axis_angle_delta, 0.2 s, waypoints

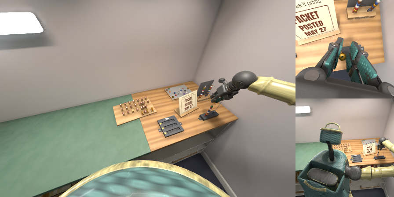R 699 -386 197, 40 3 -91, 7 -100 0, 19. Base. Camera 132 11 669, 73 10 -68, 14 -99 0

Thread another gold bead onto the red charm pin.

position: -0.4 0.1 -2.3; rotation: -0.03 -0.11 -0.99 0.2; gripper: 1.6
base: 0.0 0.0 0.0
